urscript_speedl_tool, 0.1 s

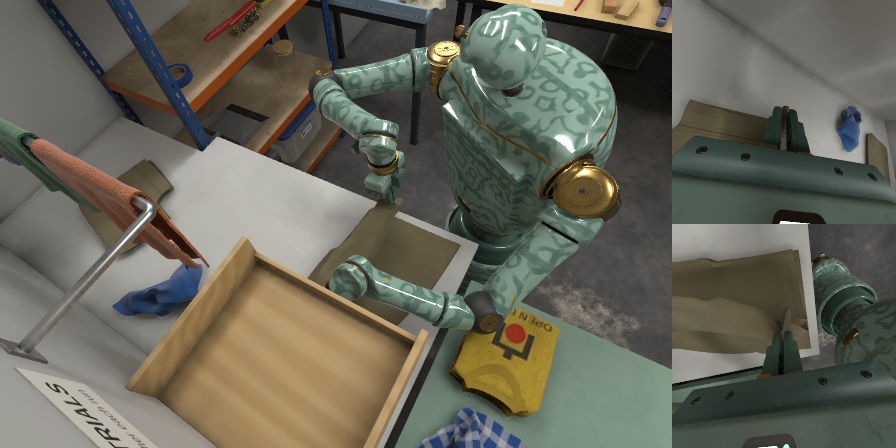R 36 809 565, 10 99 -5, 53 -1 85, 3. L -201 880 250, -71 59 -40, -70 -48 53, 9. Base. Camera 999, -11 85 52, 99 12 0

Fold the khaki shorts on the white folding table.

speedl(in_tool([-0.088, 0.002, 0.065, 0.04, 0.13, 0.08]), a=5) # right
rq_move(251) # right
speedl(in_tool([0.000, -0.050, 0.004, -0.02, -0.08, -0.18]), a=5) # left
rq_move(238) # left
set_base([0.000, 0.000, 0.00])
